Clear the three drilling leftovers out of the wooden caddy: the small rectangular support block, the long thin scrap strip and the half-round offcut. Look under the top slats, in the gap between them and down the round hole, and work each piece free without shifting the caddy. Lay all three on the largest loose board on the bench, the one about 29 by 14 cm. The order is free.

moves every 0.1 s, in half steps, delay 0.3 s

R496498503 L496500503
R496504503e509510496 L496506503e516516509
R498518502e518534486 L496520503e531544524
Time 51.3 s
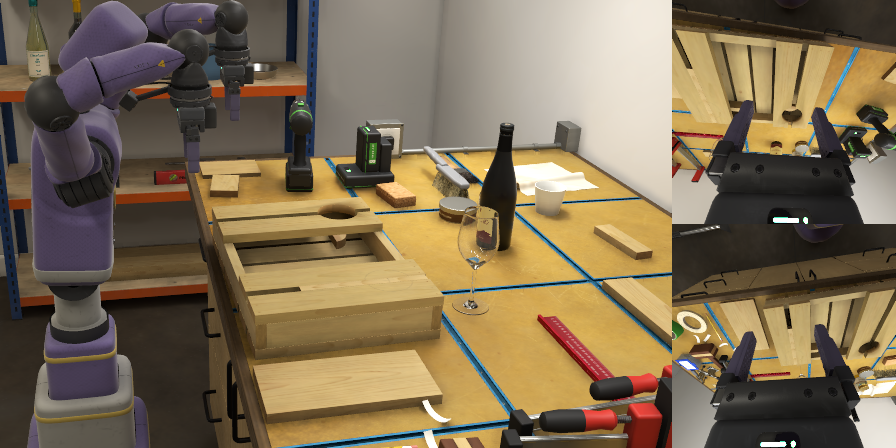C523 R444618581500600500476500597068e394589563 L452617656500600500476500597068e405584685

R498536502e521554484 L498536502e540568529
R498548500e519562484 L498548502e542580526
R498550500e517562484 L496552501e539580523
R496544501e514556489 L494546501e533574514
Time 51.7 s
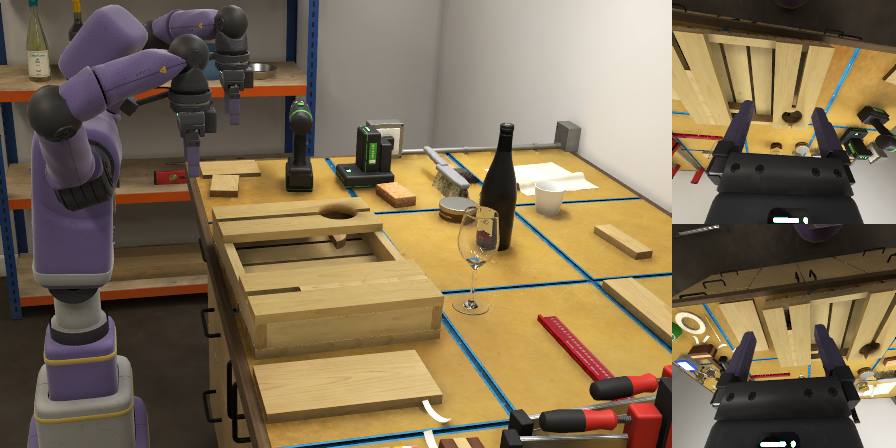C523 R444621582500600500476500597068e395592562 L452621657500600500476500597068e408588688

R495538503e513550495 L494538501e529568504
R494530501e512544500 L494528501e524562497
R494514501e511528502 L494514501e515538493
Re507510503
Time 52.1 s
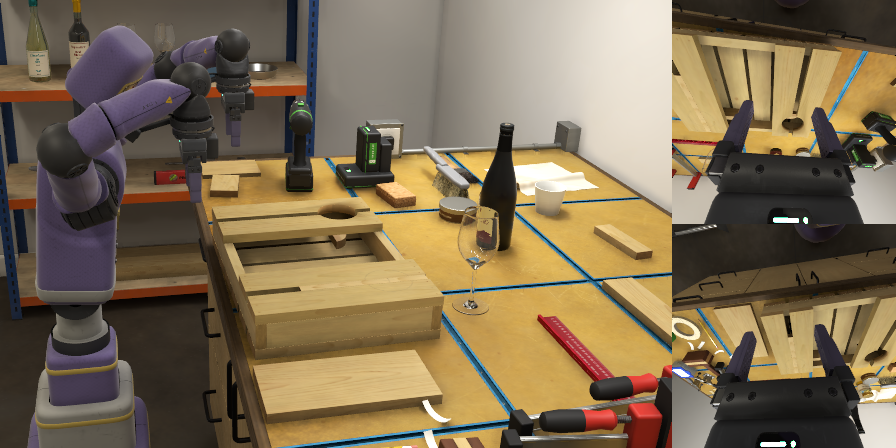C523 R444632581500600500476500597068e398605558 L452631657500600500475500597068e416604693

hold
hold
hold
hold
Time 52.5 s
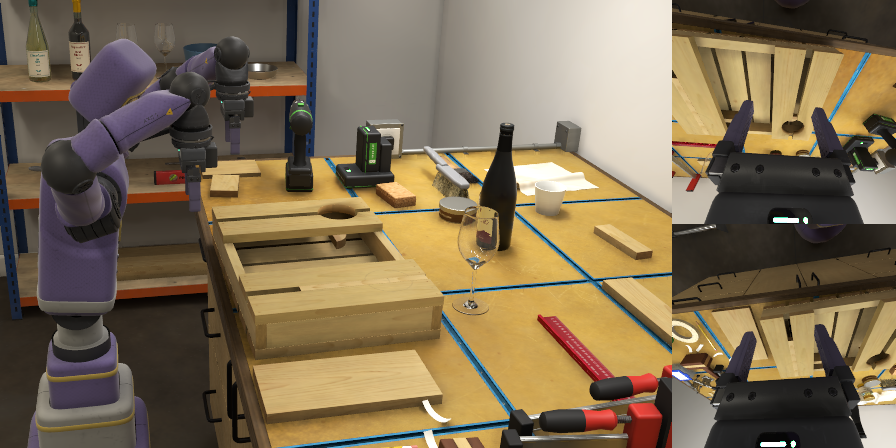C523 R444634581500600500476500597068e399612558 L452634656500600500475500597068e418613693

R500500498
R501504485504498497500 L496500503
R506514470507494493500e500526480
R513526453510490490500e496540470
R519538443514484487500e501556465
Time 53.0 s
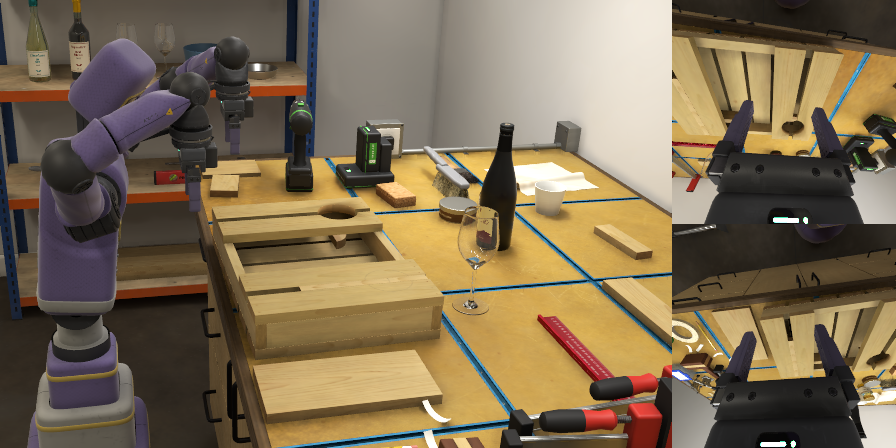C523 R444635581500600500476500597068e399612558 L452634656500600500476500597068e419613693

R529554441513478485500e509572464
R538570447511470485500e522582467
R550582464507460486500e538586476
R564590485503450485500e553590487
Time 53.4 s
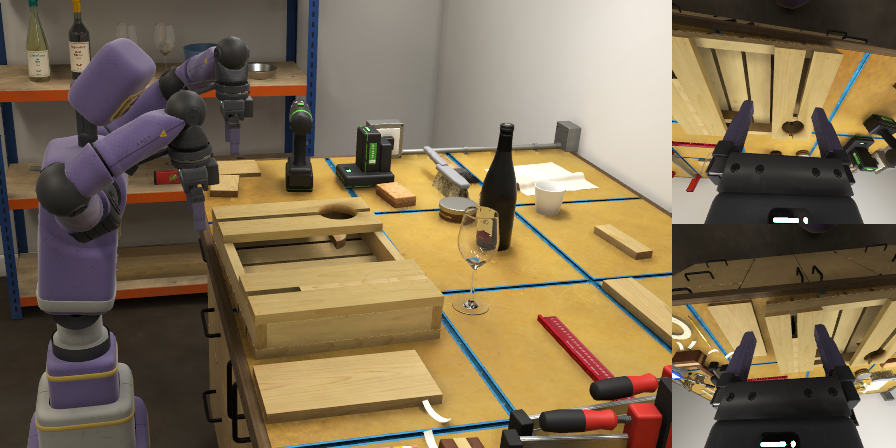C523 R448640571506599509468494594068e398621551 L452634656500600500476500597068e419613693

R576588511496440482500e570584502
R584574540486430480500e585572520 Le503504495
R588556562478426480500e595556534
R591530578471424477500e595532548
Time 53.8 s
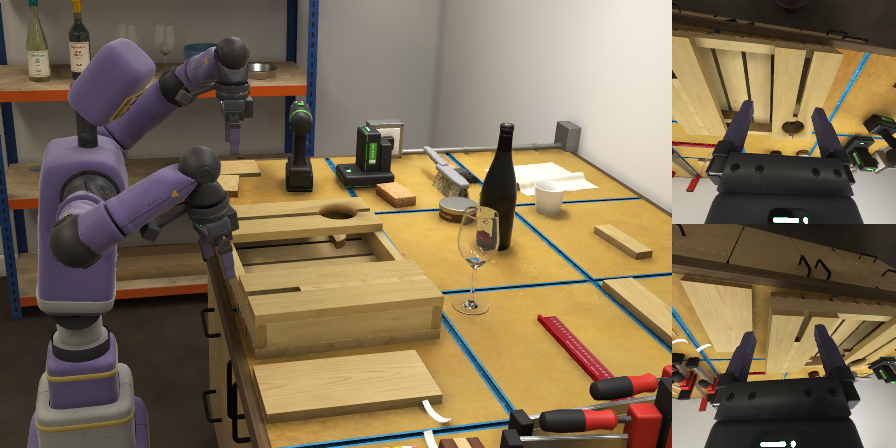C523 R459658563512597520441491580068e406640546 L452634656500600500476500597068e419613694

R584508585464426474500e589510556
R574486583460430473500e577490558
R560472574460440475500e562480555
R545468562463452477500e546480548
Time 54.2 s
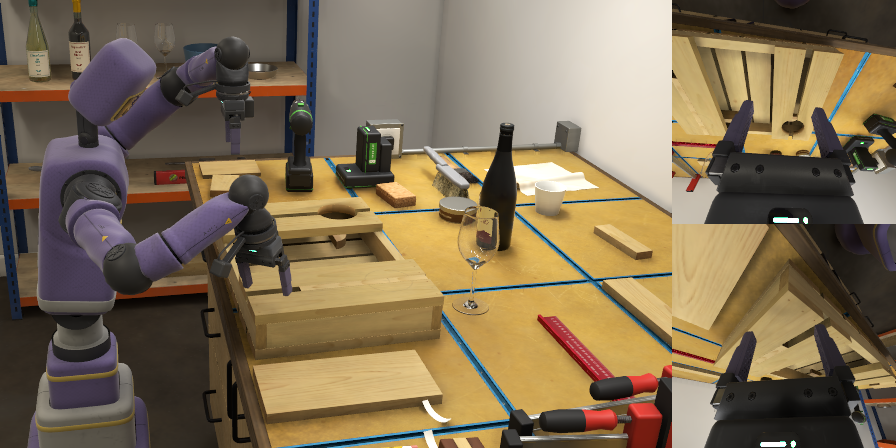C523 R479671575517598514408511537068e424652553 L452634657500600500476500597068e419613694

R532470547470464482500e537480542
R520478531479476488500e524486530
R507488515491488494500
R499494506
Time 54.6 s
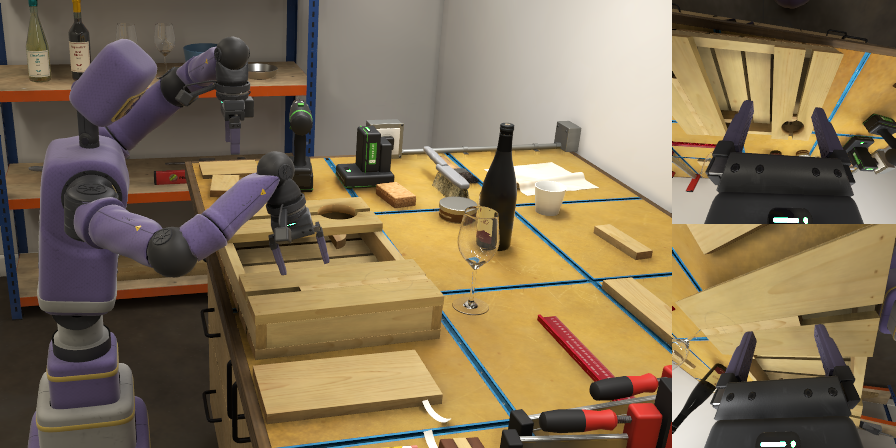C523 R493666591531595496406531487068e438649564 L452634657500600500476500597068e419613693

hold
hold
hold
hold
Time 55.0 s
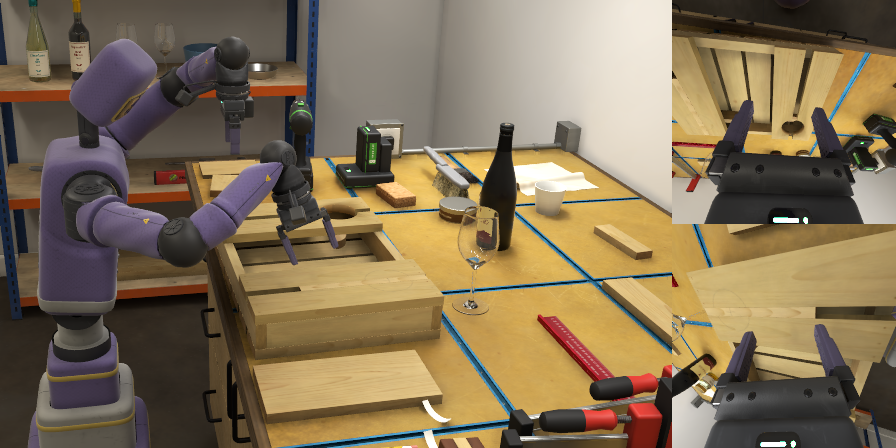C523 R496663595537592491410534474068e440647568 L452634657500600500476500597068e419613693

hold
R495498503
R493498504
hold
R496498501
hold
R496500501 L496500501500500498460
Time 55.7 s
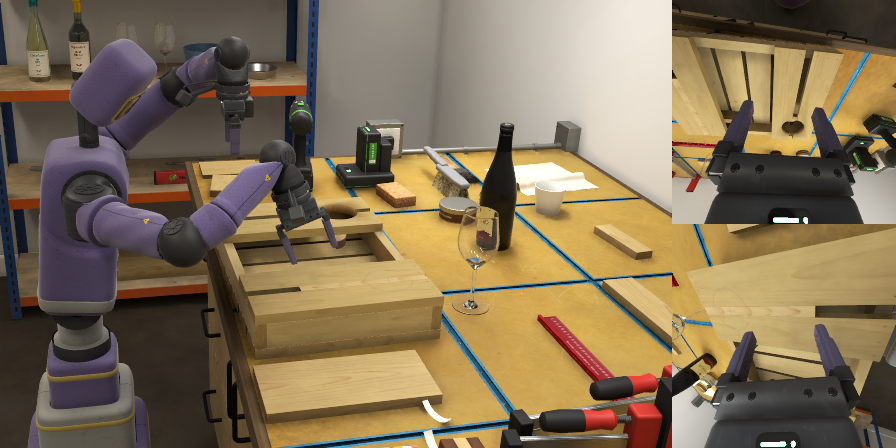C523 R496663595537592491410534474068e440647568 L452634657500600500476500597068e419613693

R496510501493502497500 L498510490495508497460e500500502
R498524498487506496500 L502524477490518492460e501502506
R498530498485506495500 L507538462485528487460e510514508
R498532498485506495500 L510546449480534484460
R498532498485506495500 L511550443478538482471
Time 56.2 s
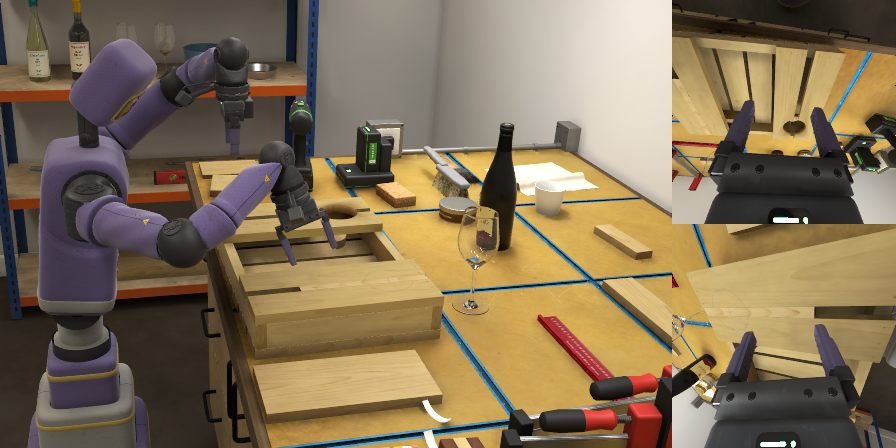C523 R496664595538592489410534474068e440647567 L452635655501600499478501598058e418613694

R496528499485504497500 L511552441476540482500
R496516501491502498500 L509552441476540482500
L509552441478540482500
L509552441478540480500
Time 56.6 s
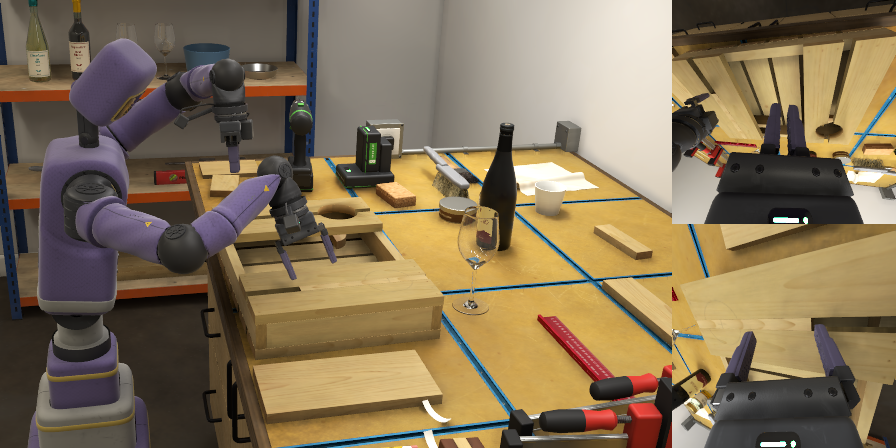C523 R496672594540589477410534474068e440650567 L455645645510598485503515599001e421617696

L509554441478540480500
L509562441478538482500
L507572444481532485500
L503578453488520490500
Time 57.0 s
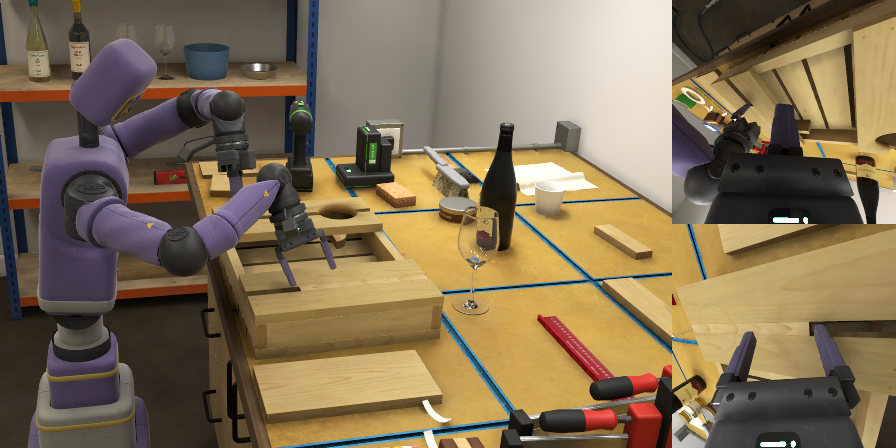C523 R496674594541587473410534474068e440651568 L458657631515592465535528589000e426627697

L499578464495508495500
L496562480
L497542495
L498528500
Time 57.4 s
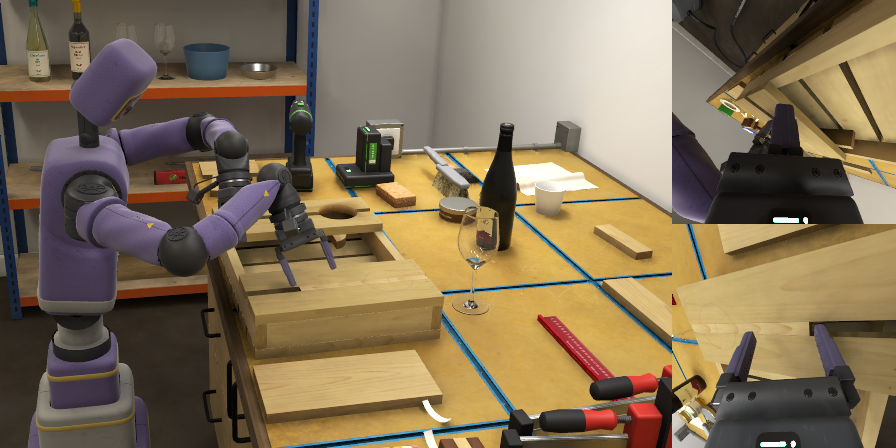C523 R496674594541587473410534474068e440651568 L460672619515585450557534575000e431639694

L496522501
L496514501500500500500
hold
hold
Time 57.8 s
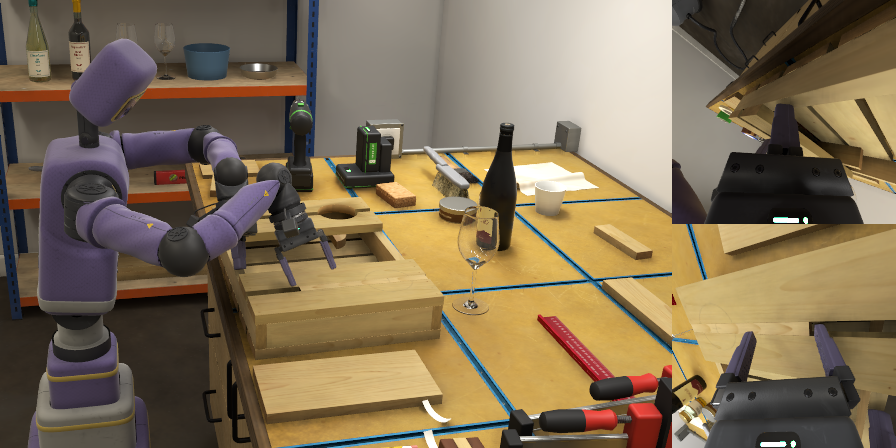C523 R496674594541587473410534474068e440651568 L460683616515585449558534574000e432645692

hold
R498506500
R498514498
R496510503498502500500
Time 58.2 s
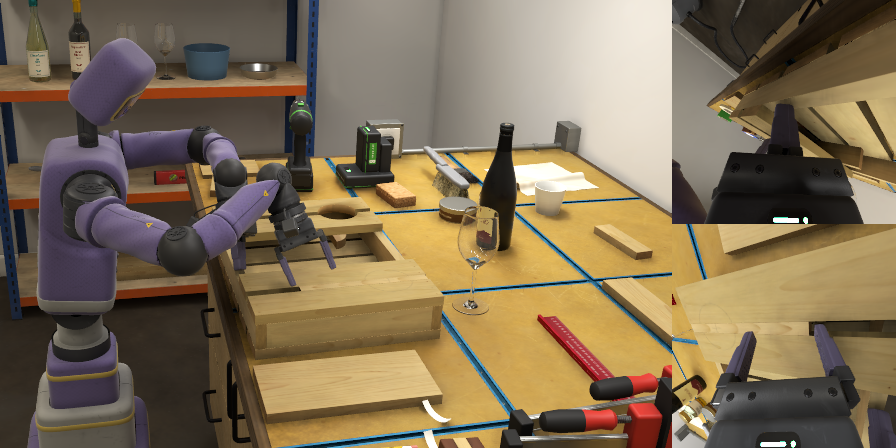C523 R496674594541587473410534474068e441651568 L460683616516584448559534573000e432645693

R496504509500500502500
R495504507513494504500
R496508503528490507500
R498512502535488509500
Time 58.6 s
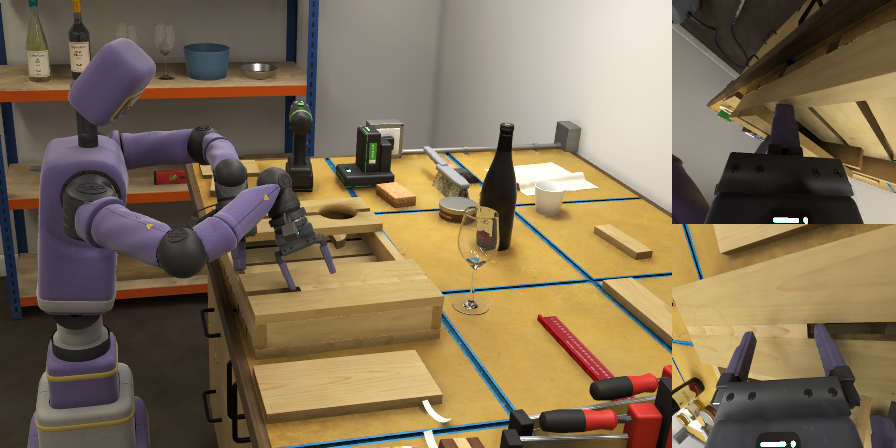C523 R496676594541587473410534474068e440652568 L460683616516584448559534573000e432645693

R498512502533488510500
R500510502530490506500
R504508501525492505500 L494514499
R509504502513494504500
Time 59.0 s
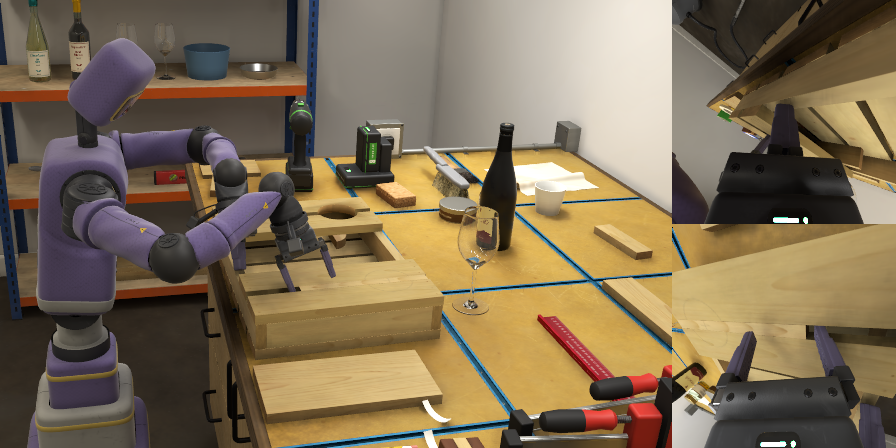C523 R496678594536593494409534474068e438652564 L460683616516584449559534574000e432645693

R511500506 L492514500
R511492506
R513488505
R515484505
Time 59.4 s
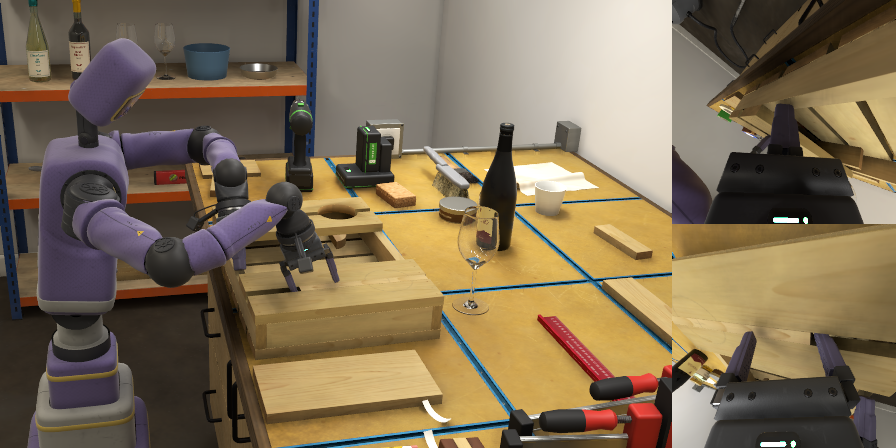C523 R498680595532594509409533474068e436654563 L460683616516584448559534574000e432645693

R520480506
R522480506
R515482505
R511480504
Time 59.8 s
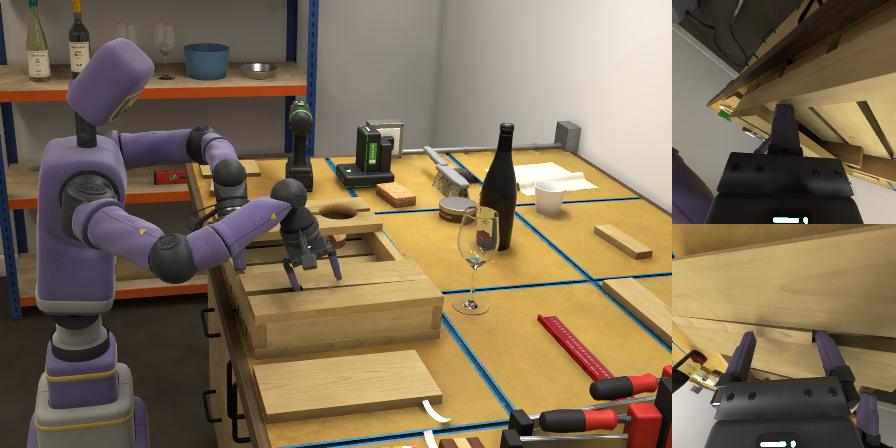C523 R499679595531595509409532474068e438653565 L460683616517584449559533574000e432645693

R507478503501502496500
R494474499501504496500 L494514499
R479470496504510497500 L494514501
R479466496511532502500 L496514501
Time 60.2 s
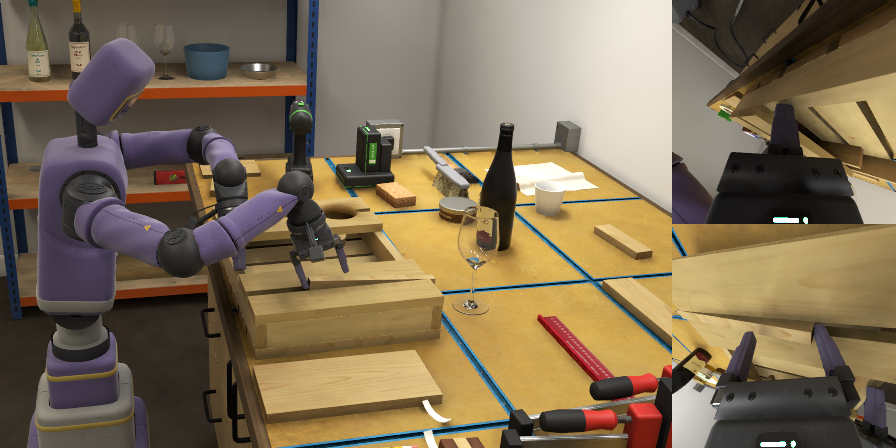C523 R502675596531595509409532474068e441652568 L460683616516584448559534574000e432645693

R489466498515556505474
R498478502518568507500
R501492504520570508500
R500500502520570510500e506496511
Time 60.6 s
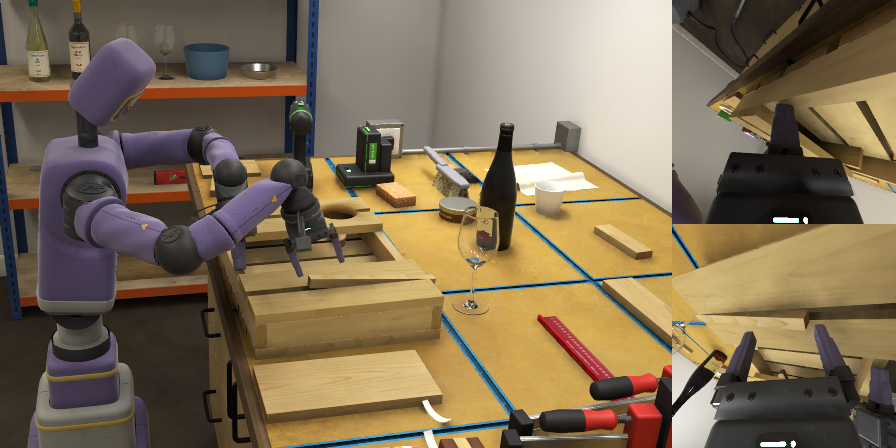C523 R499669595532594509406533492068e440650567 L460683616516584448558534574000e432645693

R500504502520572510500
R500504502520572508500
R500504502520570508500
R500504502522570508500
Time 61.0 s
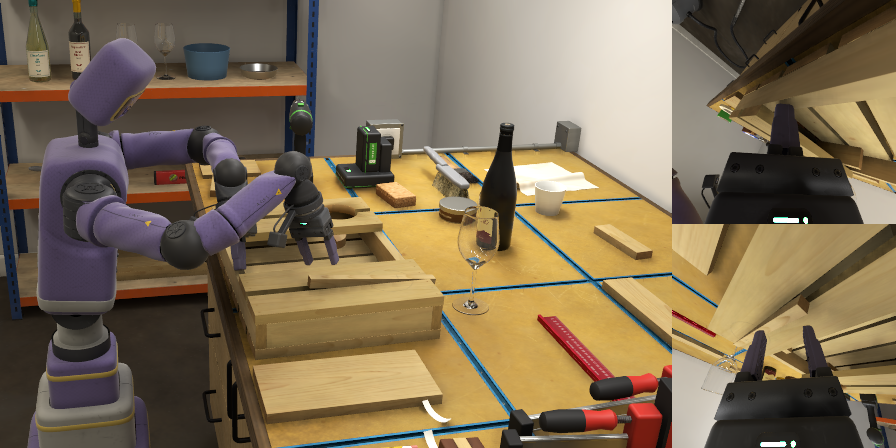C523 R500667595529595506414523546042e442648569 L460683616515584448558534574000e432645693

R498504502520568508500
R499502504516554507500
R498502502511538504500
R498500500504520501500
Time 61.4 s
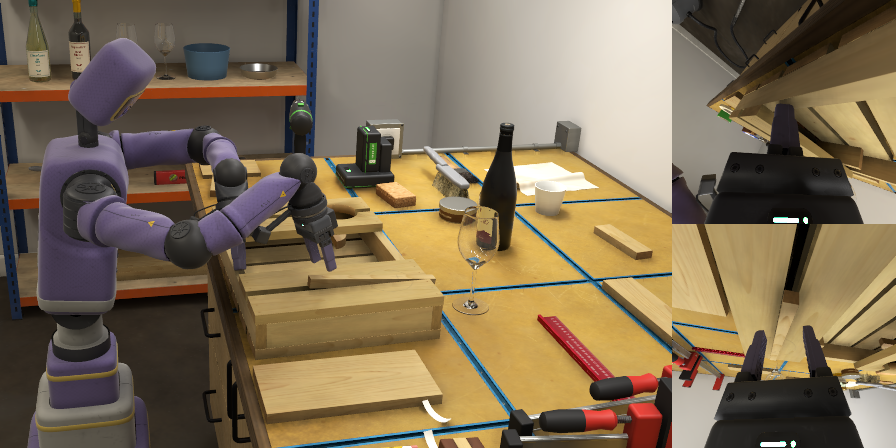C523 R501669595526596507451507587042e443649571 L460683616515584448558534574000e432645693

hold
R496498503500500500500
hold
R496500503
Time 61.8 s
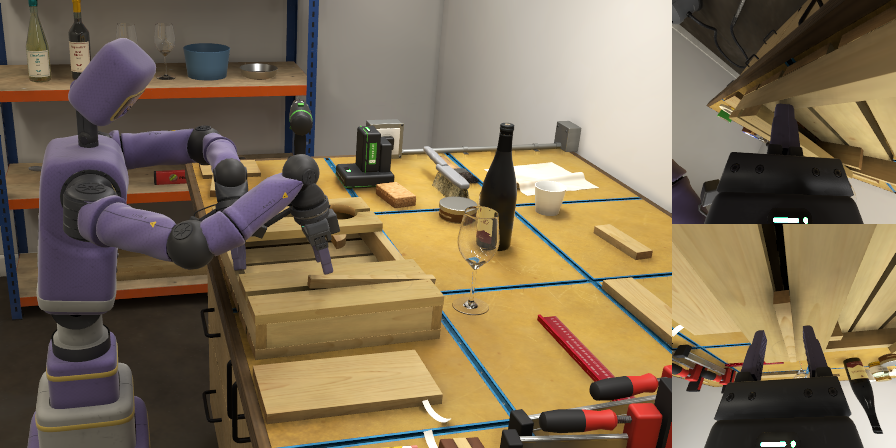C523 R501669595525597507473500596042e443650572 L460683616515584448559534574000e432645693

R501510504
R503520504
R505526505
R507528505
R505526505502498500500
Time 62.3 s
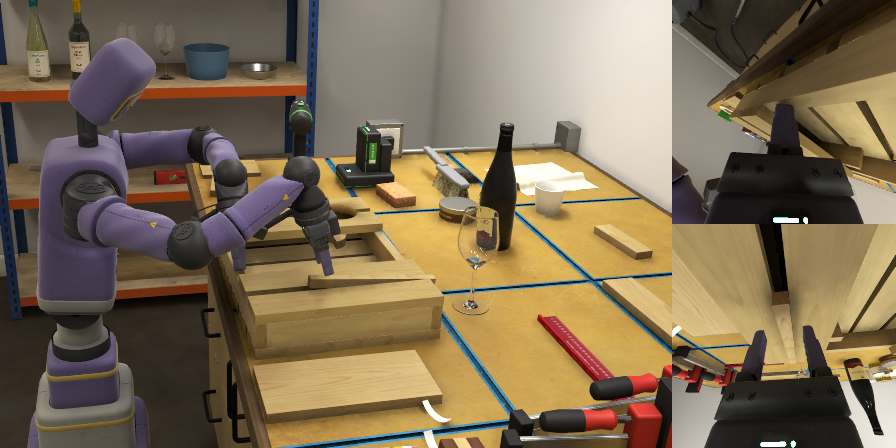C523 R501671596525597507473500596042e444650572 L460683616515584448559534574000e432645693

R503522505
R501512504500500500500
hold
hold
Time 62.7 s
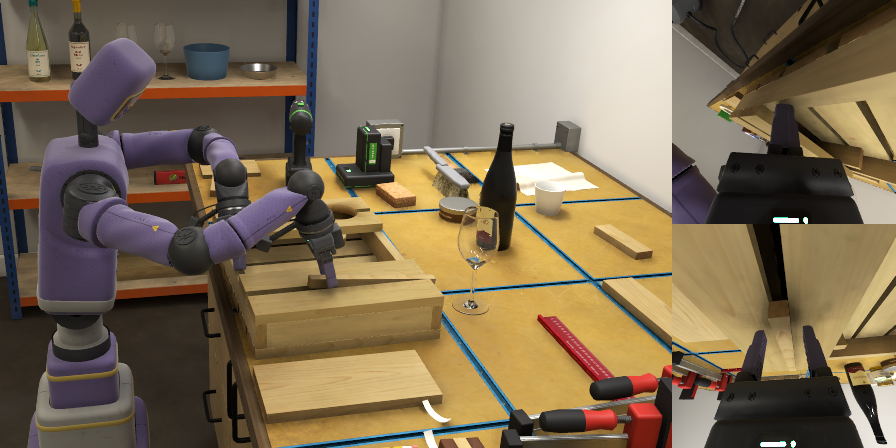C523 R503677597525597508472499596042e444653572 L460683616515584448559534574000e432645693

R496498501500500500460
R496498501500500500460
R498498500500500500460
R498500500500500500466
R496500503
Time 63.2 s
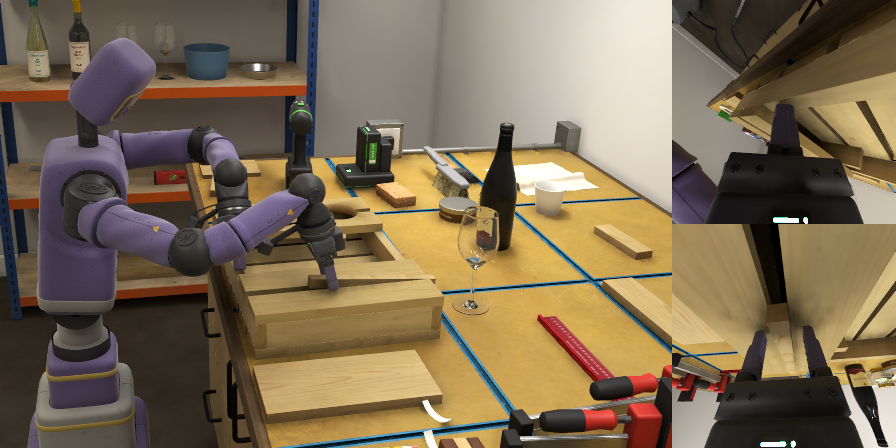C523 R504678597525597508472500596042e444653573 L460683616515584448559534573000e432645693

hold
R496498503
R498490502499500504500
R498480502496500511500
R496472503496500513500
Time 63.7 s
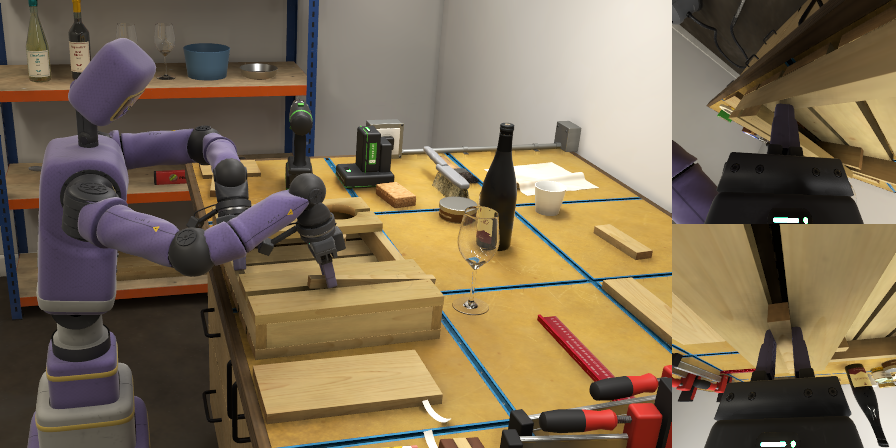C523 R504678597525597508472499596017e444653573 L460683616515584448559534574000e432645693

R494468501496500513500
R484464499496500513500
R471462496496500511500e502468510 Le502510498
R464462491498500511500e497472495
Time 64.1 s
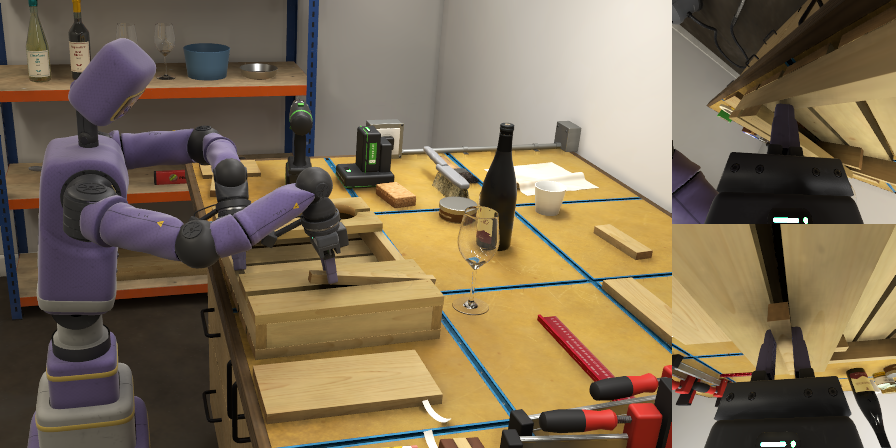C523 R504675597518598506472500596018e446650577 L460683616515584448558534573000e432645693

R457462490498500509500e491474485 Le502508498
R449460488e482474471
R442458487e472478461
R449466488e475480468
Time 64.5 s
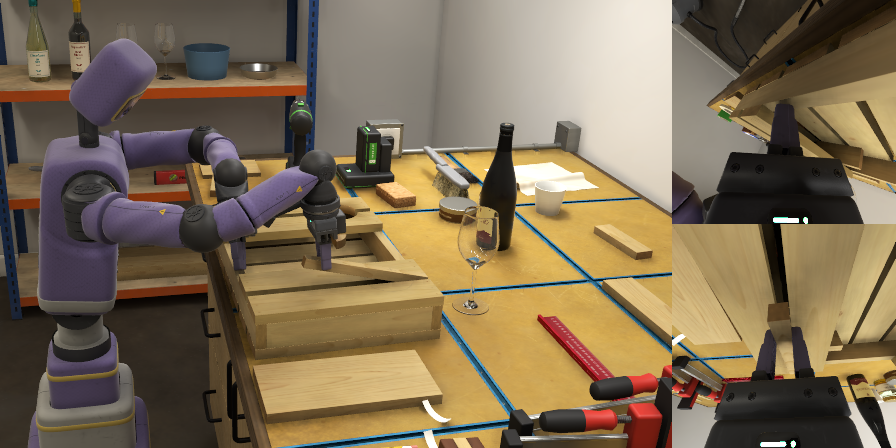C523 R500668596508600503472500596017e447644578 L460683616515584448559534573000e432645693

R464476491502500500500e481484477
R481486498e490488490
R492496500
hold
